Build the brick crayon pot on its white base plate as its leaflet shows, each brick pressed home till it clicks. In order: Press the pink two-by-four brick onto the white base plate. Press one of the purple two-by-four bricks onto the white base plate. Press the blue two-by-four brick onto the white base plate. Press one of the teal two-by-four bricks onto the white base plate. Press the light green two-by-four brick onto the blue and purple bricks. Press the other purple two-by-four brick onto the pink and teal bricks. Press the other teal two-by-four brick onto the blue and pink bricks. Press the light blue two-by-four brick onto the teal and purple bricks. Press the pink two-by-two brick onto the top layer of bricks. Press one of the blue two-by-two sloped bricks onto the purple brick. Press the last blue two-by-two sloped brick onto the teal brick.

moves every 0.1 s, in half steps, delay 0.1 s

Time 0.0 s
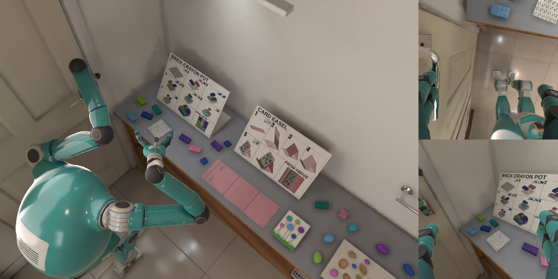C559 R445793435486527595598516510126t500425646i512574647m488574647e495836362 L366807487501600500582499443126t500575645i512426647m488426647e393784427

hold
R500496500 L500496500
R498486499e502478478 L498486499e498486496
R498474499e503462464 L498474499e497472495
R500464497e500454464 L498464499501500498500e495462493
R500456500501500498500e499446469 L500456500e494456495
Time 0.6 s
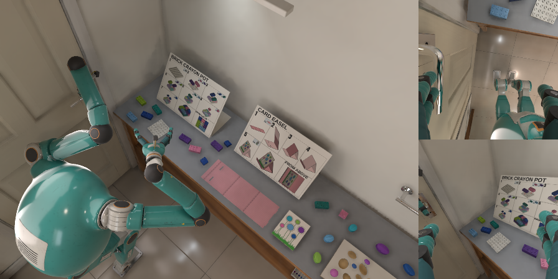C559 R445787434486527595598516510126t500425646i512574647m488574647e496828356 L366801486501600500582499443126t500575645i512426647m488426647e392778426

R500446500e500436472 L500446500e491452498
R500446497e499440476 L500448500e493454499
R500450497e498446480 L498450499e494456498
R500454500e497450482 L498454499e494456495
R498460499e495456483 L500460500501500498500e495460493
